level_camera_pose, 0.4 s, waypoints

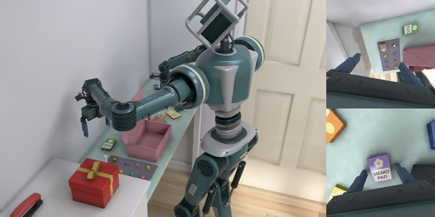R 10 1203 2073, 0 100 0, 14 0 99, 79. L -289 970 1404, 0 100 0, 68 0 73, 110. Base. Camera 1222, 0 53 85, 100 0 0
R503801768500600500514500599079 L428742601500600500568500573110 B500500500

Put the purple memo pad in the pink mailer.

R502802768500600500514500599079
